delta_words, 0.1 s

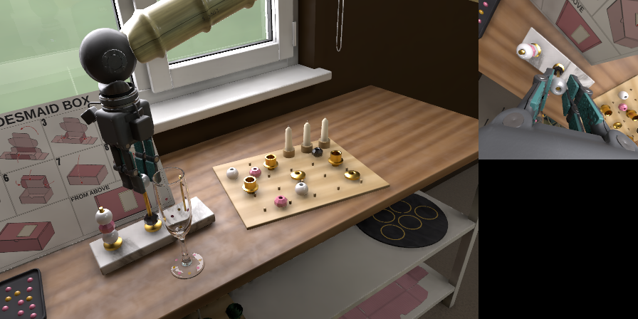R -221 373 590, 0 100 0, 56 0 83, 27. Camera 1286, -4 51 86, 100 8 0

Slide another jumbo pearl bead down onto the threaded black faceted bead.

R down 37 away 1 tipaway 0 close 12
